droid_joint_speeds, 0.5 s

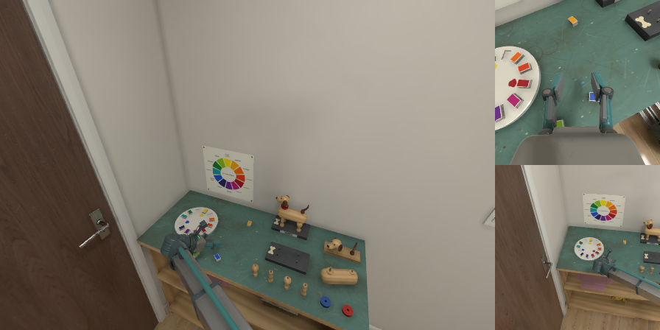R joints -61 79 174 175 124 78 98, 609 619 79, 76 -32 -57, -41 -91 -4, 47. Torso joints 680. Base. Camera 38 205 894, 79 34 -51, 39 -92 0

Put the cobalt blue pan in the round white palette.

[-0.02, -0.05, -0.002, -0.002, 0.02, 0.11, 0.07, 0.51, 0.000, 0.000, 0.000, 0.000]
